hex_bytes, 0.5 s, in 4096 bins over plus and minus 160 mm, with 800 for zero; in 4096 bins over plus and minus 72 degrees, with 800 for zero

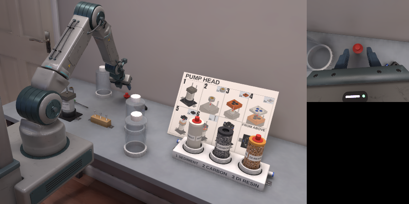R -126 613 1436, 20 75 63, 96 0 -30, 44. Base. Camera 1497, 2 44 90, 100 -6 0

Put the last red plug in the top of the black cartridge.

7D67F7A6A80080080098F800800800
